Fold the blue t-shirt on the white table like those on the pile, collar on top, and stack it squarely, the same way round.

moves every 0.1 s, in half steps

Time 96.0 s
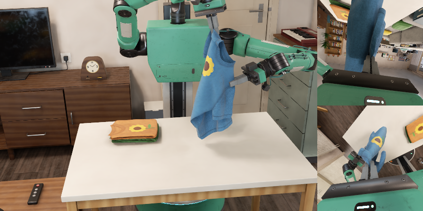C523 R554579608523597498410522538004e465553657 L568627602408530476525500403003e674629688

R484502513494476501500e486500498 L500488514502502488500
R486500512494476499500e485504496 L503488516502502488500
R488502512496474499500e487508494 L505486515502502488500
R486504512496474501500 L502488514504502487500
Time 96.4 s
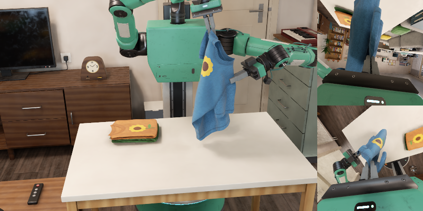C523 R552580610523597498405523522004e461553657 L569625604410537478524499403003e674625688

R486502512494476501500 L502488514504502487500
R486502512494476501500 L503486516502502488500
R486502514496476501500 L503486516502502488500
R486502514496474501500 L502488514502502488500
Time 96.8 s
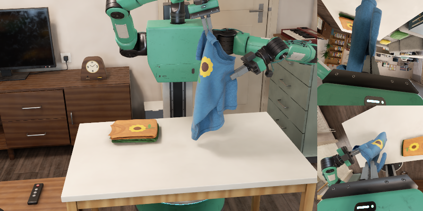C523 R549581613523597499403523501004e458554656 L570622607414547480522499403003e674621688

R486502512494474499500 L502488514502502488500
R486502512494476499500 L502486514502504488500
R486502512496476501500 L503486516502504488500e497478492
R486502512496476501500 L503486516502502488500e497480494
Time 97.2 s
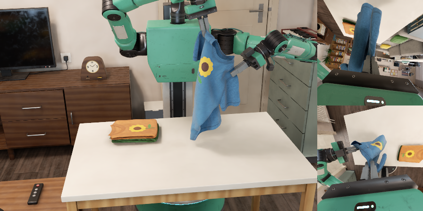C523 R546582615523597499404523481004e454556655 L571620610418555483520499402003e674618687

R488502512494476501500 L505486515504502487500
R488502512494474499500 L502486514504502487500
R486502512496474499500e488506498 L502486514502502488500
R486502512496476501500 L502486514502502488500
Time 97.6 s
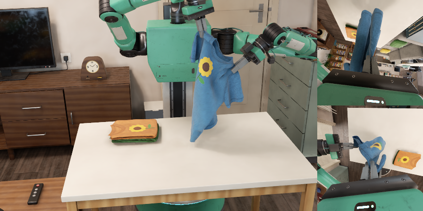C523 R544583617523597500410522463004e450557655 L572617613424563485519500402003e673614685

R486502514494476501500 L503488516502502488500
R486502514494474501500 L503488516502502488500
R486502512494476499500 L503486516502502488500
R486504512496476499500 L503484516502502486500
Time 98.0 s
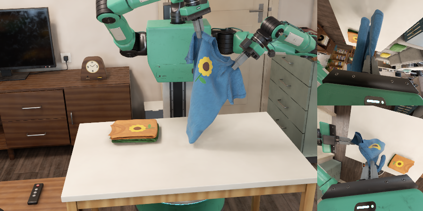C523 R542584619523597500417519448004e447558654 L573615615429569487518500402003e672611684

R484506513496476501500 L501482516502502486500
R484506513494474501500 L501482518502502486500
R484506513494474501500 L501482518502502486500
R486506512496476501500e488508498 L501482518502504488500
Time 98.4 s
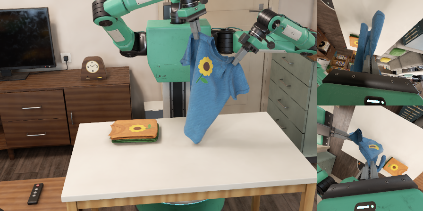C523 R539586621522597501430517430004e443561653 L574611619438577490516500401003e671607682

R485506510496476501500 L501482518502504488500
R484506513494476499500 L501482518502502486500
R484506513494476499500 L501480518502502486500
R484506513494474501500 L501480518502502486500
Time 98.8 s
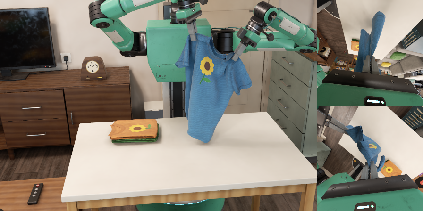C523 R536587623522597501444514418004e440563653 L574607622445583492514500401003e669603679

R484506513496474501500 L501482518500502486500
R486506512496476501500 L501482518500502486500
R485506510494476499500 L501480518502502486500
R484508513494474499500e486510498 L501480518502502486500
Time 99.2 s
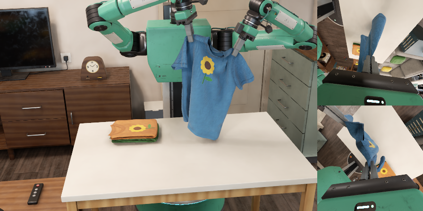C523 R533589625522598501460510409004e437566652 L575604626454589494513499401003e667599677

R484508513496474501500 L501482518502502486500
R484506513496476501500 L501482518502502488500
R486506512494476501500 L503480518502502488500e489476494
R485506510494476501500 L503480518502504486500e489468498
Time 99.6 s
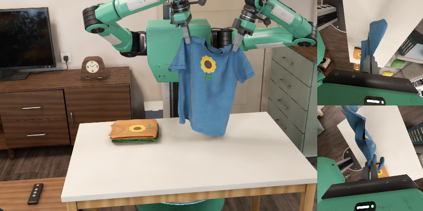C523 R530591627521598502478506403004e434568651 L576600629463593496511500401003e664594676

R484506513494476501500 L501480520502504486500e488466498
R484506513496476499500 L501480518502502486500e488468498
R484506513496474499500 L501480518502502486500e488468498
R484506511494474501500 L501480518502502486500e488468500
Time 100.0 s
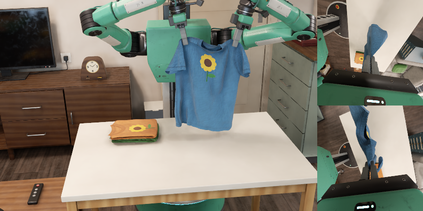C523 R527593629521598502494503400004e431570651 L577596632472596497509500400003e662587676

R485506510494478501500 L501482516500502488500e488470500
R491504509498486500500 L502488512501502492500
hold
hold
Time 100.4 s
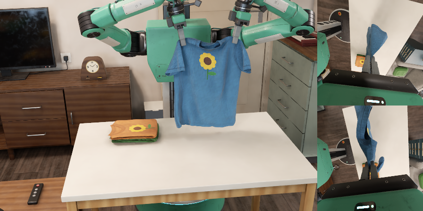C523 R525594631520598502508501400004e429572651 L577594635480598499508500400003e661583676

hold
hold
hold
hold
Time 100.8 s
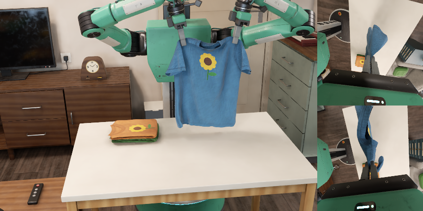C523 R525594631520598502508501400004e429572651 L577594635480598499508500400003e661583676

hold
hold
hold
hold
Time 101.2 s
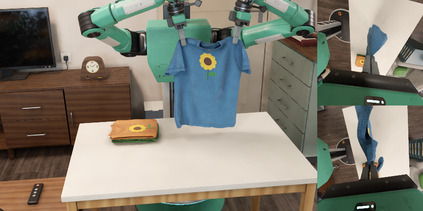C523 R525594631520598502508501400004e429572651 L577594635480598499508500400003e661583676

hold
hold
hold
hold
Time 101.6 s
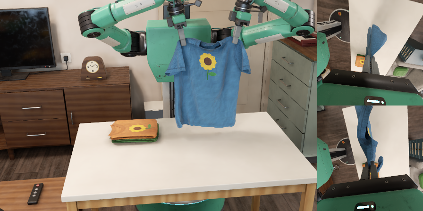C523 R525594631520598502508501400004e429572651 L577594635479598499508500400003e661583676

hold
hold
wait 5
R495500519498500500500 L497500519e504488514
R494500535 L496500537e510480527
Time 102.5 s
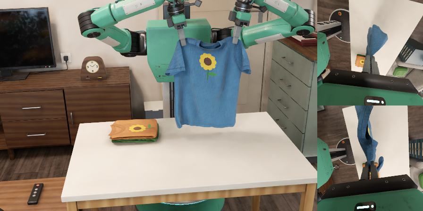C523 R525594632520598502508500400004e429572651 L577594636480598499508501400003e661582678

R491500544 L497500547498500498500e513478532
R493500544500500502500 L497500545e511478531
R493502542 L497502541500500498500e509476531
R492502540500500502500 L498502541502500498500e509480529
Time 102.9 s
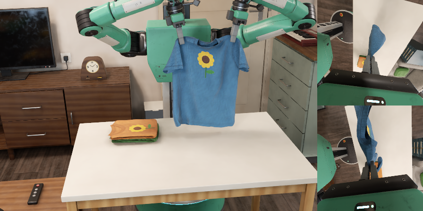C523 R524595641519598502508500400004e426570653 L577595645481598498508500400003e664577685

R493502542 L499502543e508488523
R493502544 L497500543500500498500
R493502542500498502500 L499500543
R492502540 L499502543
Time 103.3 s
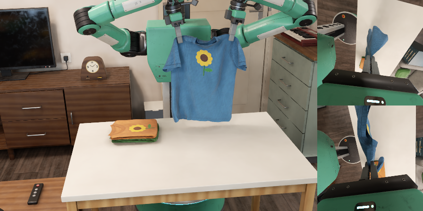C523 R523595648518598501508500400004e424569654 L577595653482598498508499400003e666575690

R493502542500500502500 L499502543502500498500
R493502542e492488511 L497502543
R491502542e492488511 L497500543500500498500
R491500542498500502500 L499502543
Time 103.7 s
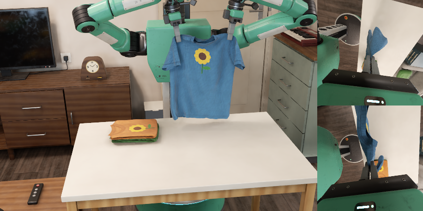C523 R521596658517599501508500400004e422567656 L576596663483599498508500400003e668575693

R493502542 L498502541500500498500
R494502539 L498502539e503490520
R496500525 L498500525e503490518
L498498511
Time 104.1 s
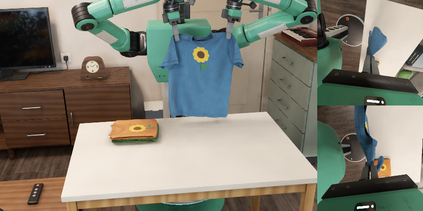C523 R520597665516599501508499400004e422565658 L576597670484599498509499400003e669574697

hold
hold
hold
hold
